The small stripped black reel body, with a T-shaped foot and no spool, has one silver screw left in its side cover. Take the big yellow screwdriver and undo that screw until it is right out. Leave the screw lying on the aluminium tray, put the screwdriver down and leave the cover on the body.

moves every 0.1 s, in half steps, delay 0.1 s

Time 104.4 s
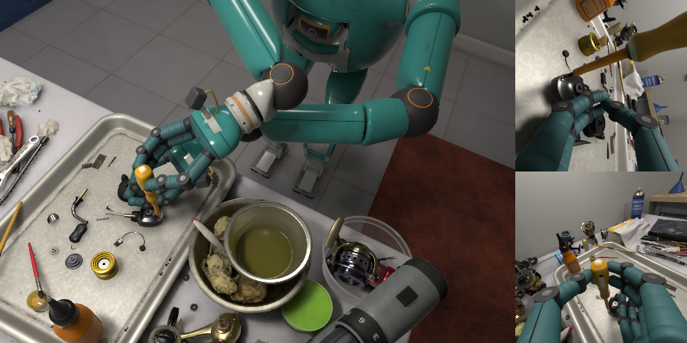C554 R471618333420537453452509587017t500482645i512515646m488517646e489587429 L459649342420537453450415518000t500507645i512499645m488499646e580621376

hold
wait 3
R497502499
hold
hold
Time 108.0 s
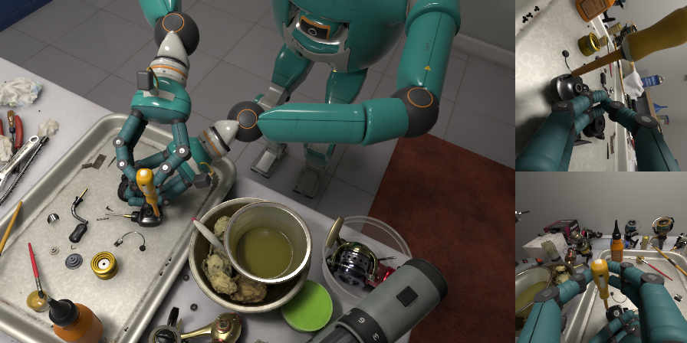C554 R469618333493536407401509511017t500482645i512515646m488516646e449578454 L459649342420537454450415518000t500507645i512499645m488499646e580621376

R495510498502460499500
R495510498502460499500
R495508498500460500500
R496508497501460502500
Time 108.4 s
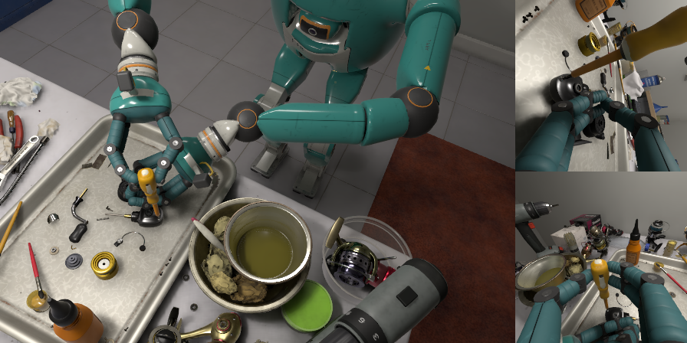C554 R469618333521536409402509481017t500482645i512515646m488516646e448575456 L459649342420537453450415518000t500507645i512499645m488499646e580621376

R496508497501460502500
R496508497502460499500
R496508497502460499500
R498506496501460502500
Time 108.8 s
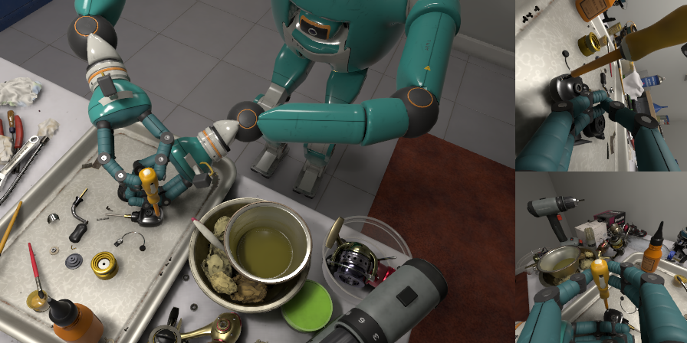C554 R469618332546536419412509454017t500482645i512515646m488516646e454575451 L459649342420537453450415518000t500507645i512499645m488499646e580621376

R498506496501464502500
R499508498502478499500
hold
R500508500500498500500
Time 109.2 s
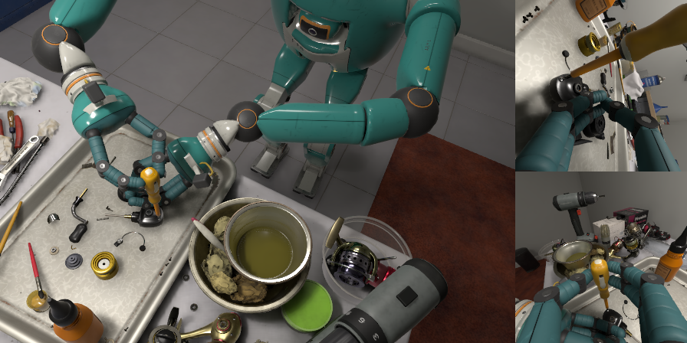C554 R469618332562536430423509437017t500482645i512515646m488516646e458585443 L459649342420537453450415518000t500507645i512499645m488499646e580621376

hold
hold
hold
R500500500
R500494500501502502500
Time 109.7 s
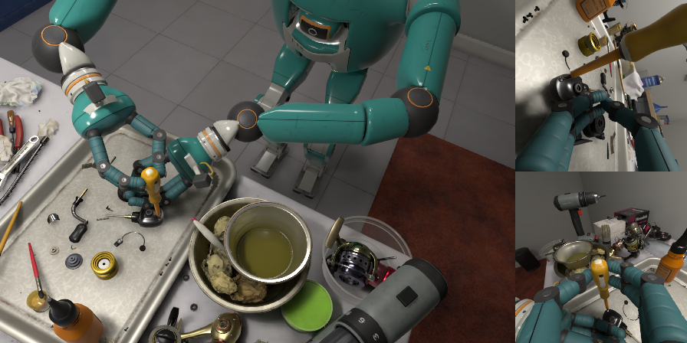C554 R470618332562536430424509436017t500482645i512515646m488516646e458586442 L459649342420537453450415518000t500507645i512499645m488499646e580621376

R500494500500514500500
R501494502500530500500t500518493i500485494m500487495
R502496504500536500500t500517493i500486494
R501500502500538500500
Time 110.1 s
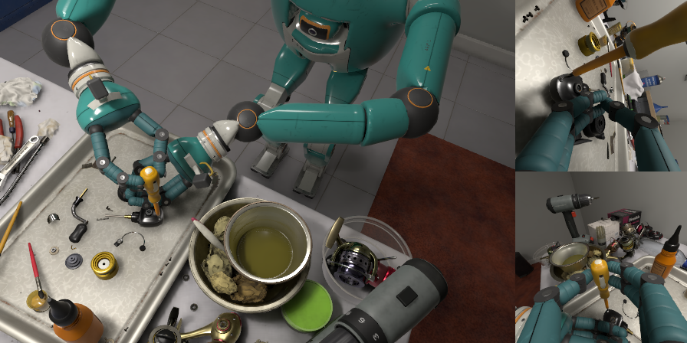C554 R470617332554536424417509445017t500482645i512515646m488516646e456578447 L459649342420537453450415518000t500508645i512500645m488499646e580621376

R500502500500538500500t500516494i500487495m500488496
R503500501501538502500
R503500501501538502500 Lt500498499
R503502501500536500500
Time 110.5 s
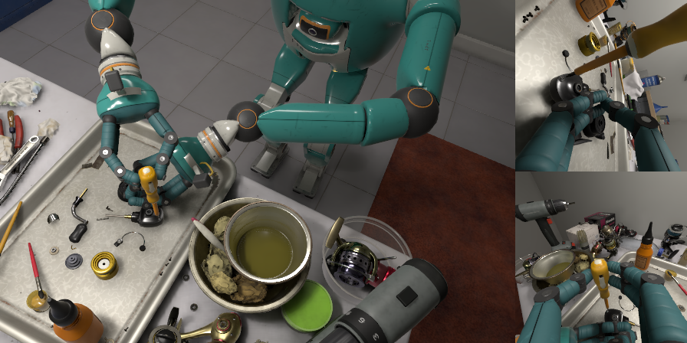C554 R470617333530536412405509471017t500482645i512515646m488517646e452571454 L459649342420537454450415518000t500508645i512500645m488499646e580621376

R500504500502536499500e473532508
R500502500500538500500
R504498498498538501500e500518491
R500500500500538500500t500518492i500486494m500487495
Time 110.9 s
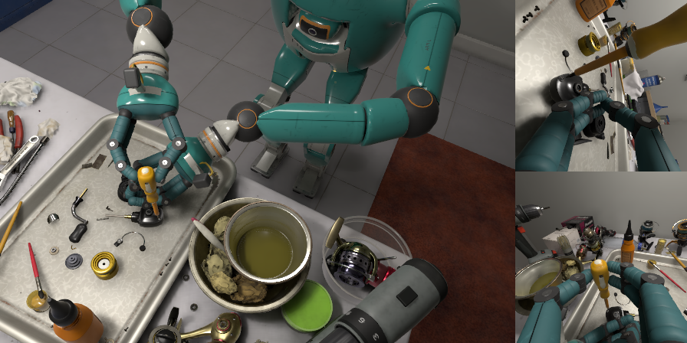C554 R470617333505537407400509499017t500482645i512515646m488517646e447577456 L459649342420537454450415518000t500508645i512500645m488499646e580621376

R504498498500538500500
R504502498500538500500t500516493i500487495m500488495
R504504498501538502500t500517493i500486495m500487495
R504500498501538502500t500516493i500487495m500488495
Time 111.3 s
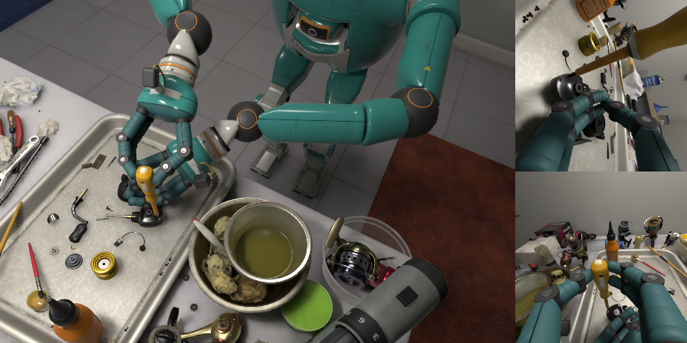C554 R470617333478537410404509527017t500482645i512515646m488517646e451578451 L459649342420538454450415518000t500508645i512500645m488499646e580621376

R504500498500538500500t500518492i500486494m500487495
R504502498500538500500
R504502498500538500500t500516494i500487495m500488496
R505500497500538500500e562504464
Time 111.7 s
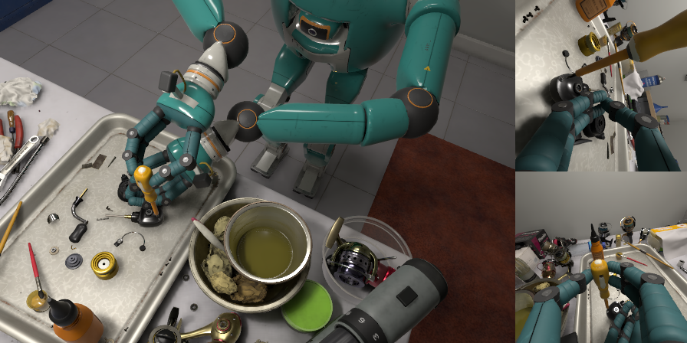C554 R470617333453537420416509553017t500482645i512515646m488517646e462578443 L459649342420538453450415518000t500508645i512500645m488499646e580621376

R505500497500538500500
R505500497501538502500t500516493 Li500498501
R504502498501536502500
R505502497500536500500
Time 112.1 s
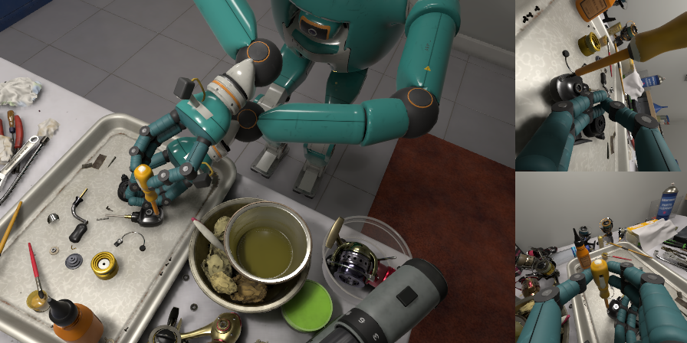C554 R470617333432537436434509575017t500482645i512515646m488517646e476580435 L459649342420538453450415518000t500508645i512500645m488499646e580621376

R503502496498528501500
R504502498498518501500
R500502500
R500502500500502500500
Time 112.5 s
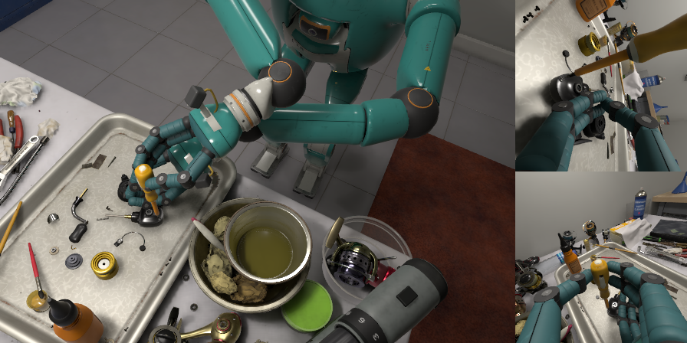C554 R471617333421537452451509587017t500482645i512515646m488517646e488586429 L459649342420538453450415518000t500508645i512499645m488499646e580621376

hold
hold
R499502498502500499500
R500502500
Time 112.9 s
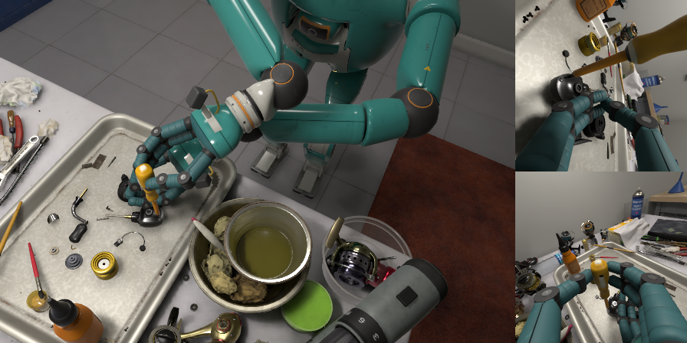C554 R471618333420537453452509587017t500482645i512515646m488517646e489587429 L459649342420537453450415518000t500508645i512499645m488499646e580621376

R502504499502500499500
R500504500
R499506498
R499506498
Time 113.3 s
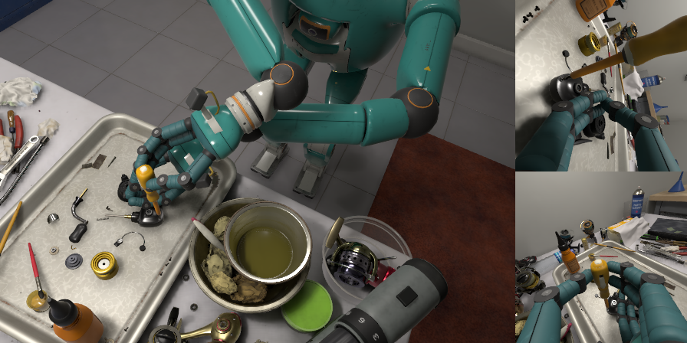C554 R471618333420538453452509588017t500482645i512515646m488517646e489587429 L459649342420537453450415518000t500508645i512499645m488499646e580621376

R500508500
Rt500519492i500485494m500485494
Rt500521491i500483493m500484494
Rt500523489i500481492m500482493
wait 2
R497508499502484499500
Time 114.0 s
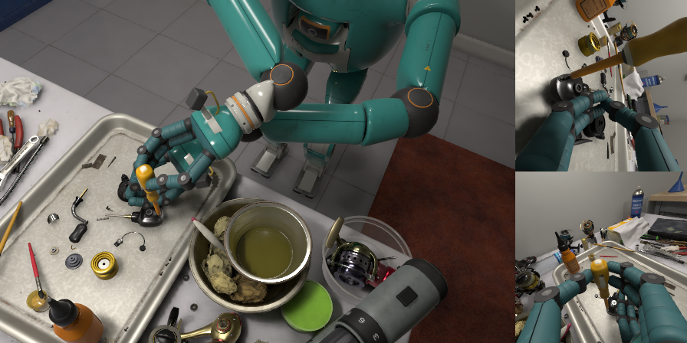C554 R471618333420537453453509588017t500482645i512515646m488516646e489587429 L459649342420537454450415518000t500508645i512499645m488499646e580621376

R496508500502466499500
R492508502501460497500
R494508501501460497500
R494508501502460499500
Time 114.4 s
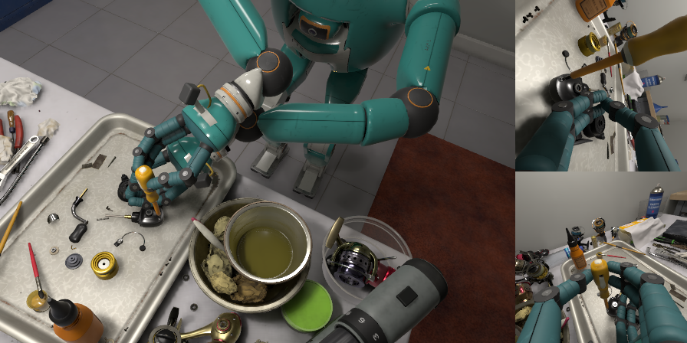C554 R470618333431538438436509577017t500482645i512515646m488516646e477582434 L459649342420537453450415518000t500508645i512499645m488499646e580621376

R494508501502460499500 L501508502
R494508501502460499500
R494508501502460499500e444490540
R494508501502460499500
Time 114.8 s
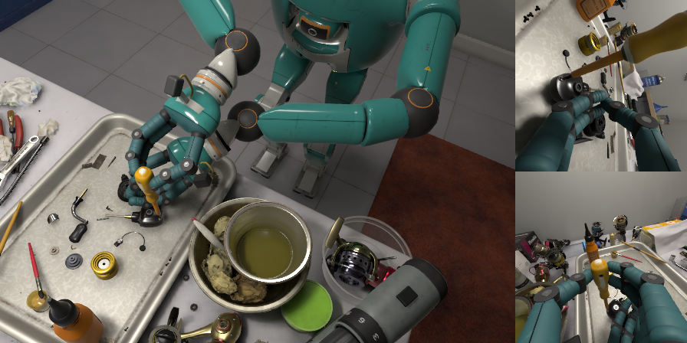C554 R470618333452538421417509555017t500482645i512515646m488516646e463578442 L459649342420537454450415518000t500508645i512499645m488499646e580621376

R494508501502460499500 L502508499
R494508501502460499500
R494508501500460500500
R496508500500460500500
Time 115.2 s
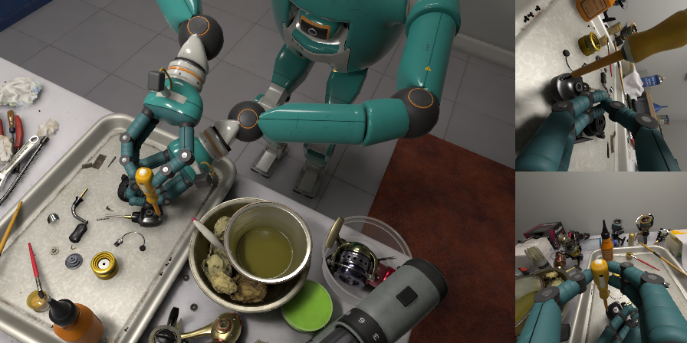C554 R469618333477538411405509529017t500482645i512515646m488516646e452578450 L460649342420537454450415518000t500508645i512499645m488499646e581621376

R495508498502460499500 Li500499500
R495510498503460501500e492486518 L502508499
R496510500503460501500e508472510
R496510500502460499500e526462497
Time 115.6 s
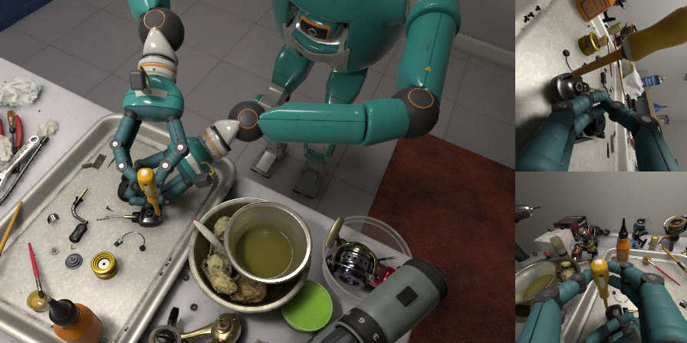C554 R469618333503538408400509500017t500482645i512515646m488516646e447577456 L460649342420537454450415518000t500508645i512499645m488500646e581622376

R494508497500460500500e540462485
R495506498500460500500
R495506498500460500500e518512474
R495506498503460501500e508532473
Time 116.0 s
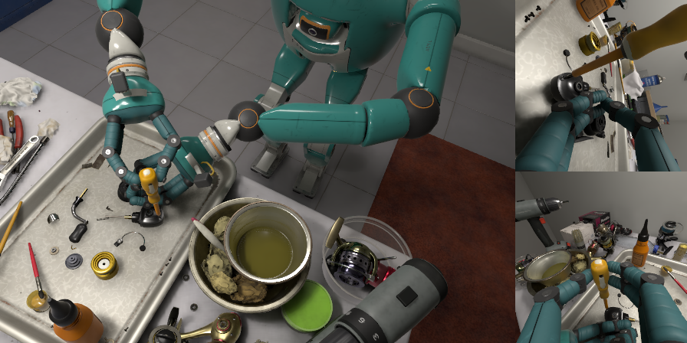C554 R470618333531537412405509471017t500482645i512515646m488516646e453571454 L460649342420537454450415518000t500508645i512499645m488500646e581622376

R496506497503460501500
R498508496500460500500
R499508498500464500500
R500508500501478502500
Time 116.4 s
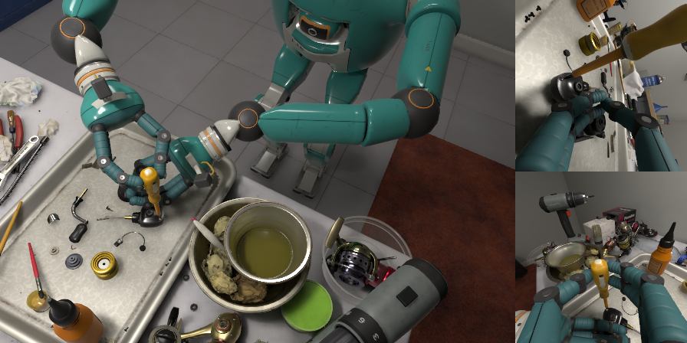C554 R470618332555538425418509444017t500482645i512515646m488516646e456580446 L460649342420537454450415518000t500508645i512499645m488500646e581622376

hold
L500508500
R498508501502498499500
hold
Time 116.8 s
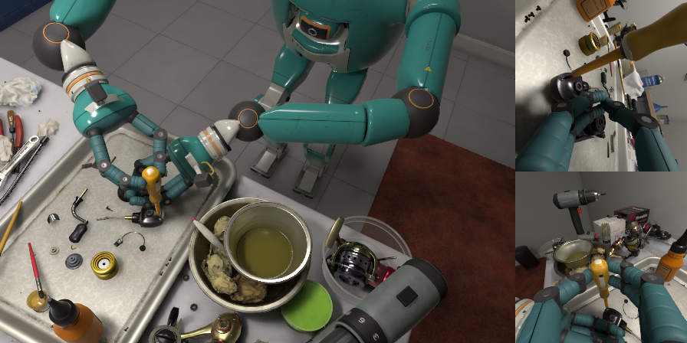C554 R470618333561538431423508436017t500482645i512515646m488516646e457585443 L460649342420537453450415518000t500508645i512499645m488500646e581622376

hold
R500502500
R501496502
R501492502 L501500497
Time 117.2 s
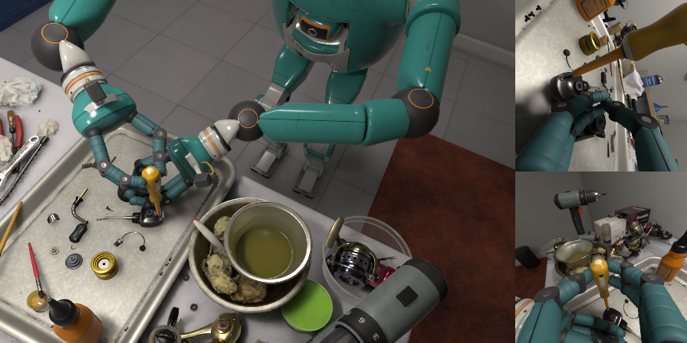C554 R470618333562538431424509436017t500482645i512515646m488516646e458586443 L460649342420537454450415518000t500508645i512499645m488499646e581622376

R500488500t500517493i500485494m500486495 L501494497
R500492500t500516494i500487495m500488495 L498486496500498500500
L495480496497494499500
R500498500 L489486492496488497500
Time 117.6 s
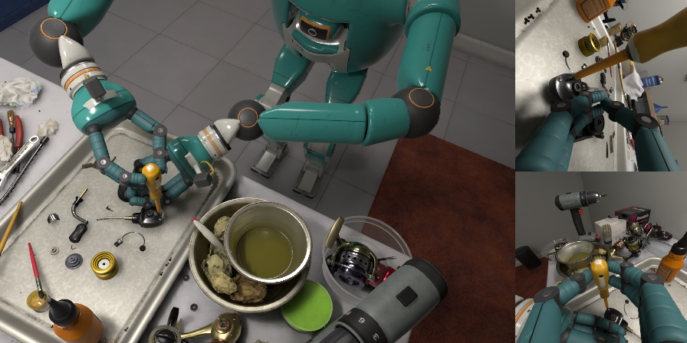C554 R470616333562538432424509436017t500482645i512515646m488516646e458584443 L460648342420538453450415518000t500507644i512498645m488498646e580621376

L483494489495484498500
L482498487495484498500
L483500486495484498500
L484500488494482497500
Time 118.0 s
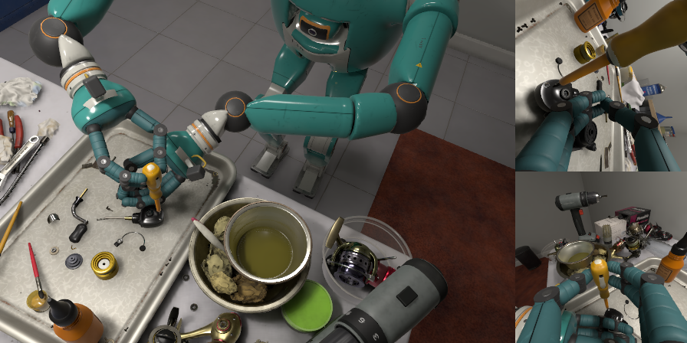C554 R470616333562538432424509436017t500482645i512515646m488516646e458584443 L457646339426537444447417515000t500507644i512498645m488498646e574621378

L484500488494482497500
L483500486494484497500
L484504488496484497500
L492510493497490499500
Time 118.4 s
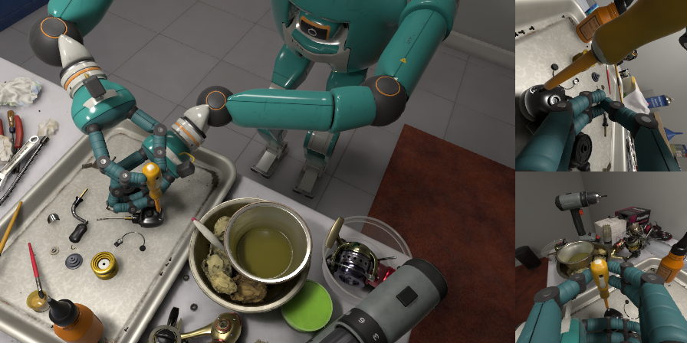C554 R470616333562538432424509436017t500482645i512515646m488516646e458584443 L453646336435536433443419512000t500507644i512498645m488498646e566621383

L497514499
hold
hold
hold
